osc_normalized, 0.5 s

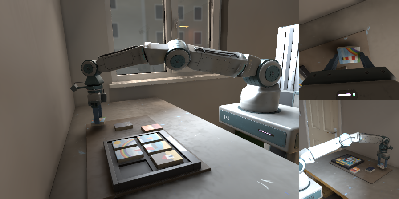R 742 -219 50, -1 -1 -100, -20 -98 1, 67. Base. Camera 757 583 291, -30 -93 -21, -95 32 -5

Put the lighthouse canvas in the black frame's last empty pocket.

[-0.093, 0.522, 0.127, -0.012, -0.006, -0.439, -0.16, 0.000, 0.000, -0.001]
